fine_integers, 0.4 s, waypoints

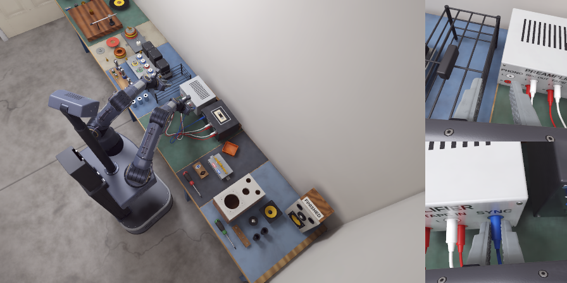R 635 4 82, 63 -8 -77, -12 -99 0, 12. L 596 202 207, 74 0 -67, 0 -100 0, 33. Base. Camera -70 -846 1779, 34 30 -89, 72 -69 4
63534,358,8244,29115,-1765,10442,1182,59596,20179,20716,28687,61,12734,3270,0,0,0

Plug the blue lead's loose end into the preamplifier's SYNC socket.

63784,319,8261,29034,-1773,10668,0,59680,20152,20670,28701,54,12722,3270,22,5,0
